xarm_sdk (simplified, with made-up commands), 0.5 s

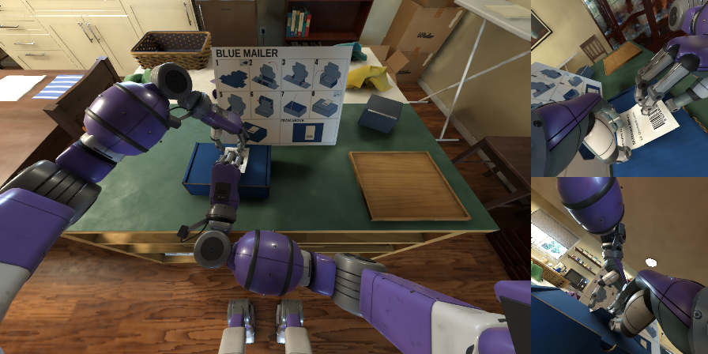R 439 95 104, 84 -9 -53, 53 -6 85, 19, tips 16 29 124, 22 62 126, 4 63 125, -13 58 122. L 518 105 89, 0 6 -100, -13 99 6, 35, tips 15 -21 124, 21 -71 125, 4 -71 125, -12 -72 122. Base. Head 0 57. Camera 149 0 496, 54 0 -84, 0 -100 0
right.set_servo_cartesian([438.9, 94.8, 104.2, 122.2, -0.3, 83.9])
right.set_gripper_position(168)
right.move_thumb(15.8, 28.7, 124.2)
right.move_index(21.6, 62.4, 126.0)
right.move_middle(4.2, 62.8, 125.5)
right.move_ring(-12.7, 58.1, 121.6)
left.set_servo_cartesian([517.6, 105.0, 89.2, 176.7, 0.3, -172.7])
left.set_gripper_position(310)
left.move_thumb(14.9, -21.2, 124.1)
left.move_index(21.2, -70.9, 125.2)
left.move_middle(4.2, -71.5, 125.0)
left.move_ring(-12.1, -72.5, 121.6)
base.move(0.0, 0.0, 0.0)
head.move(0.0, 57.2)

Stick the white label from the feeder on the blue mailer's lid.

right.set_servo_cartesian([439.1, 95.0, 104.3, 122.2, -0.3, 83.9])
right.set_gripper_position(359)
right.move_thumb(14.8, 13.7, 123.3)
right.move_index(20.6, 69.6, 125.5)
right.move_middle(4.3, 68.9, 125.5)
right.move_ring(-12.7, 69.5, 121.9)
left.set_servo_cartesian([517.4, 106.2, 83.1, 176.0, 0.2, -172.7])
left.set_gripper_position(359)
left.move_thumb(15.0, -21.8, 124.2)
left.move_index(20.7, -76.3, 126.1)
left.move_middle(3.2, -76.3, 127.1)
base.move(0.0, 0.1, 0.0)
